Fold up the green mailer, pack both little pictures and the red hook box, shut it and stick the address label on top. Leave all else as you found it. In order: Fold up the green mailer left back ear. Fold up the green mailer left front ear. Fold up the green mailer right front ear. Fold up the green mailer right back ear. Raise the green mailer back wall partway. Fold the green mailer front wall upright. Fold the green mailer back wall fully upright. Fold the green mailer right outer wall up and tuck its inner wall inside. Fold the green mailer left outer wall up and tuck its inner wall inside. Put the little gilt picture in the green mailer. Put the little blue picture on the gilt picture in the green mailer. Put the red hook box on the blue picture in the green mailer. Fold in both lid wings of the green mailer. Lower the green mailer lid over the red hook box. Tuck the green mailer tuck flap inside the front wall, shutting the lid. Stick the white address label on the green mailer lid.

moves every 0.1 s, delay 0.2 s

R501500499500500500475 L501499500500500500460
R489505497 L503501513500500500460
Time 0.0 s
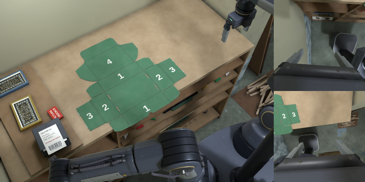C557 R602740480500600500586500552110e647673416 L450755315500600500586500552110e524670320

R470514494 L507503535500500500460
R456521492 L509505551
R453523491 L510505555500500500460
R453523490 L510505555501500500460
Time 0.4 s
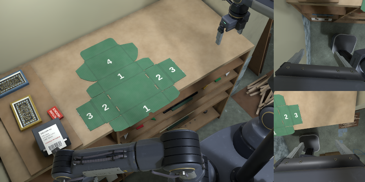C557 R594744478500600500586500552101e644673418 L452756324500600500586500552096e524670320

R453523490 L510505555501500500460
R453523490 L510505555500500500460
R454522490 L511505554500500500460
R454521490 L511505554501500500469
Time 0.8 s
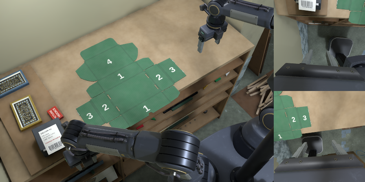C557 R574755475501600500586500552085e634675426 L455759348500600500586500552038e523670320

R453522490 L510505555
R453523491 L510505555
R455522491 L510505554
R466517492 L511505556
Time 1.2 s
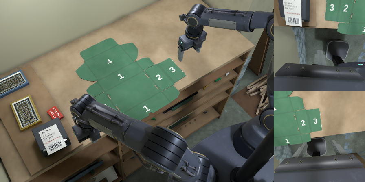C557 R554764471500600500586500552085e619680432 L459761371500600500586500552000e515672322

R485507497 L510505554
L511504554
L511504554
L510505555
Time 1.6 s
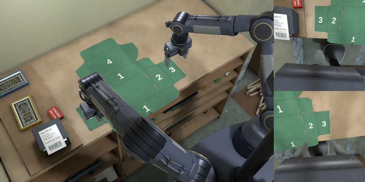C557 R542770469500600500586500552085e608685435 L464764397500600500586500552000e502678334

L510505554e479518537
R501499499 L511505555e481520540
L510505554
L510505554
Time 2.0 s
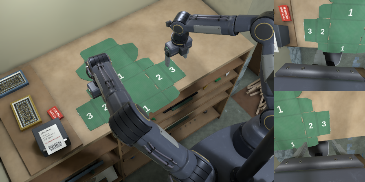C557 R542770469500600500586500552085e608684435 L467766418500600500586500552000e495683345

L510505554
L510505555
L510504554
L509503541
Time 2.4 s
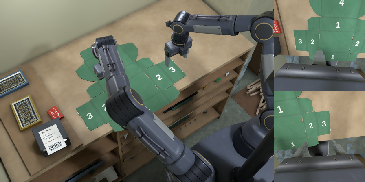C557 R542770469500600500586500552085e608684435 L471768441500600500586500552000e491692364

L505501519
hold
L500499498
hold
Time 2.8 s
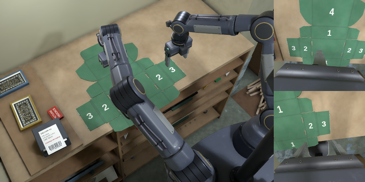C557 R542770469500600500586500552085e608684435 L474770455500600500586500552000e492700379

hold
hold
hold
L501498499
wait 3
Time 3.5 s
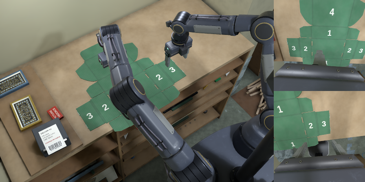C557 R542770469500600500586500552085e608684435 L474770454500600500586500552000e492700379

L500499499 B502504501
B508516504
R500499499 B516530507
B523542509
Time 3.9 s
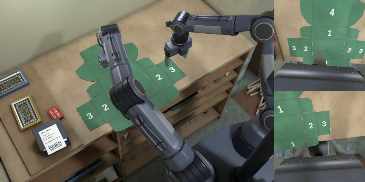C557 R542770468500600500585500552085e608684435 L473769454500600500586500552000e492700378

B526547510
B524545510
B520537509
B512523506
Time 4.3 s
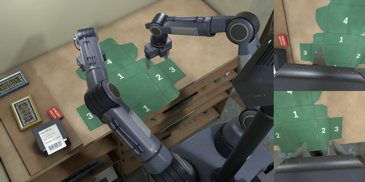C557 R518770466500600500584500554085e588684434 L449770450500600500584500554000e473700375

hold
hold
hold
hold
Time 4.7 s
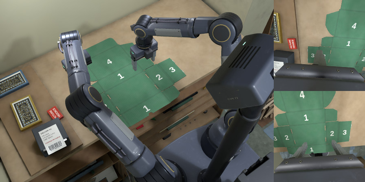C557 R507770464500600500583500555085e575684433 L439770447500600500583500555000e461699372

hold
L500500499
hold
hold
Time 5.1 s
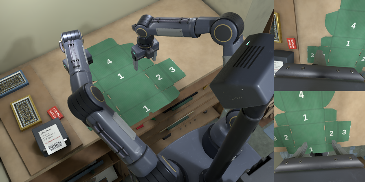C557 R507770464500600500583500555085e575684433 L439770447500600500583500555000e461700372

hold
R499522499 L500520499
R498541498 L499537499
R499535499 L498531499
R500511499 L500510499
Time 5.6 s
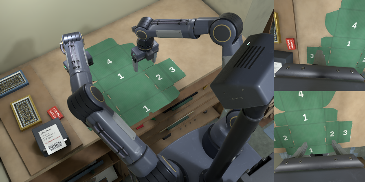C557 R507775464500600500583500555085e574685434 L439775447500600500583500555000e460700372

hold
R501499499
hold
L501499500
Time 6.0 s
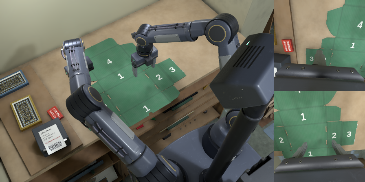C557 R507781464500600500583500555085e571687436 L439780447500600500583500555000e459702373

hold
L502498500
hold
L501499500
hold
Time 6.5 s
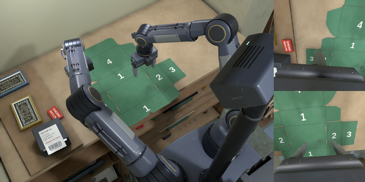C557 R507781464500600500583500555085e571687436 L439780447500600500583500555000e459702373

hold
R501501499 L501501499
R501508499e499510501 L501508499e499511502
R501517499e499519501 L501517499e499520502
R501524500e499525502 L501524499e499526502
R501526500e498525502 L500525500e499526502
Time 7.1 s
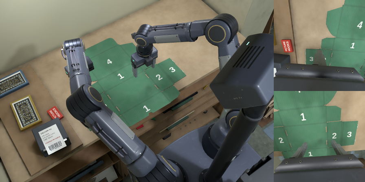C557 R507783464500600500583500555085e571688436 L439781447500600500583500555000e459704373

R501524499e498524501 L501524499e499525503
R501522499e499524501 L501523499e500524502
R501517499e500522500 L501517499e501522501
R501509500e501515499 L501508500e501516501
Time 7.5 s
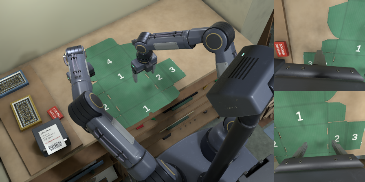C557 R507794464500600500583500555085e571699436 L439792447500600500583500555000e459714373

hold
hold
hold
hold
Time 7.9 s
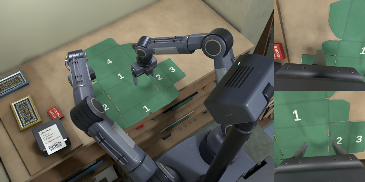C557 R507798464500600500583500555085e571705436 L439797447500600500583500555000e459720373

R500513499 L500516498
R499524498 L500529497
R500523498 L500527498499499500500
R501514499 L502516500
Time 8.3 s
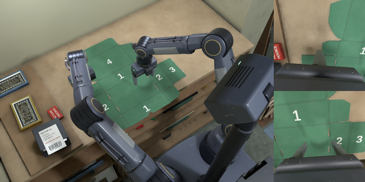C557 R506802464500600500583500555085e569706437 L439801447500600500583500555000e458722374

R502509498 L505505502
R503512497 L507501503
L506499503
R503513497 L505497503
